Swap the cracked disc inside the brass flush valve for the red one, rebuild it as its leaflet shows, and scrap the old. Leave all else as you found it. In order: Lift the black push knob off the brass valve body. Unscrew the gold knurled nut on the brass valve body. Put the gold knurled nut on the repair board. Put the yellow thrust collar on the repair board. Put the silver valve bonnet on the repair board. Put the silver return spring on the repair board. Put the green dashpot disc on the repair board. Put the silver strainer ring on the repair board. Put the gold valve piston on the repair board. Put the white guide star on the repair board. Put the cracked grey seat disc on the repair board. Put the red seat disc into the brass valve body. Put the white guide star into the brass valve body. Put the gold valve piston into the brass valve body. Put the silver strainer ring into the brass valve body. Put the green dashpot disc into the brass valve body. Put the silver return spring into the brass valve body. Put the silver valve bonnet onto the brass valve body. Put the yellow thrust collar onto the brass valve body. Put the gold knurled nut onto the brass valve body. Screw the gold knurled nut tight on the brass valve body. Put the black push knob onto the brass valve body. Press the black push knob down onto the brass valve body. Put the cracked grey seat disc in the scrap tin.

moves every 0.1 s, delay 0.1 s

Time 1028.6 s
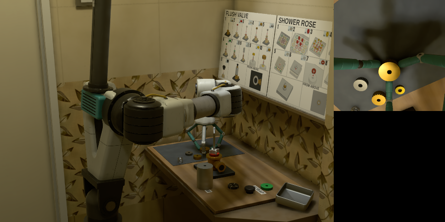C516 R535681714500600500579500438040t500474668i523513668m477513667e544598625

Rt500505500i500500499m504498500
Rt500501500i498499499m501499500
Rt500503498i495497497m504498498
Rt500504497i493496497m505497497
R499494499
R499486498
R500473493
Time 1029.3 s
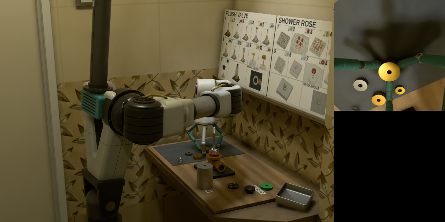C516 R535681714500600500579500438036t500476667i522513667m479512667e545597625

R501459483
R503449472m506497497
R504444461t500505497i493496497
R505444454t500506497m507496496
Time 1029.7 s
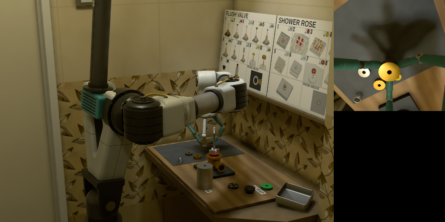C516 R535670710500600500579500438036t500476667i522513667m479512667e549591621

R505446449i492495496
R506449446m508495496
R506451445
R506454443
